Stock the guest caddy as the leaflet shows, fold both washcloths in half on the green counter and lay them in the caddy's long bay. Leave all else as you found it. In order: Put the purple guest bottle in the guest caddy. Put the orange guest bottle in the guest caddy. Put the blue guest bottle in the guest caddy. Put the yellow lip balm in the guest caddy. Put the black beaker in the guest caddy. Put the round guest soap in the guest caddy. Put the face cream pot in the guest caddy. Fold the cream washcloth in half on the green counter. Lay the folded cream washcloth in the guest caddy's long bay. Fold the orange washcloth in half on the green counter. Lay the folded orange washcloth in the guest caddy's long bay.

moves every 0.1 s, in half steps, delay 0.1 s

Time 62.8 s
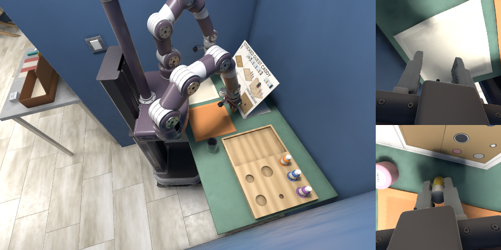C557 R556738430516598513562500422020e520621402 L519704490500600500468500405048e488588470

R516434445500512500500
R522442415500522500500
R530454395500528500500
R532466390498528501500
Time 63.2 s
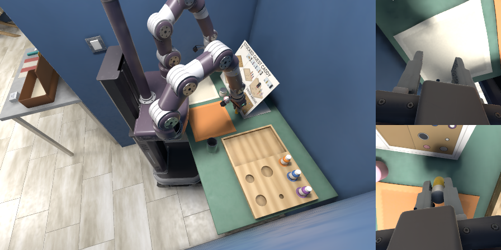C557 R560726417518598512553500415020e520610394 L519704490500600500468500405048e488588470

R533474388498530501500
R532478386498532501500
R534480383500532500500
R534484383498532501500
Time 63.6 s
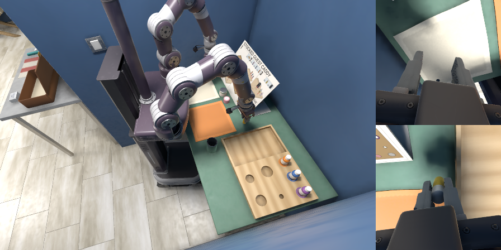C557 R568721394519598508534501406020e522605380 L520704490500600500468500405048e488588470

R534488383498532501500
R534490383498532501500
R534490383499532498500
R534492383499530498500
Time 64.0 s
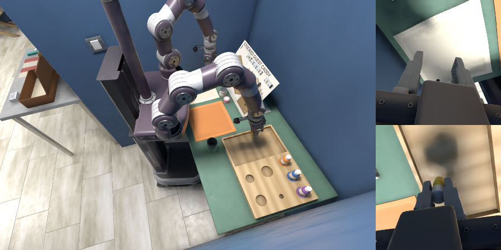C557 R575719370520598503512501401020e525604367 L520704489500600500468500405048e488588470

R532496384498530501500
R533498381498530501500
R534498383497528499500
R534500383497526499500
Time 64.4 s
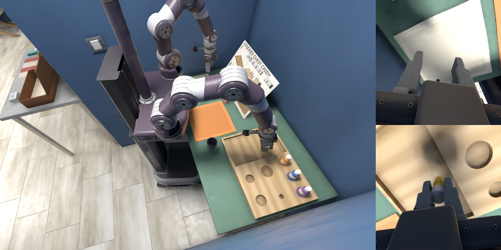C557 R582718347520598499490501400020e528606354 L519704489500600500468500405048e488588470

R532502386497526499500
R532504386500524500500
R532506386499522498500
R532512386497522499500
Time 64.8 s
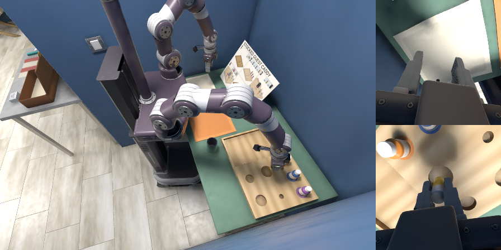C557 R590719323519598496473502404020e531612341 L519704489500600500468500405048e488588470

R533518388497520499500
R531522395499518498500
R523528417499514498500
R514532446497510499500
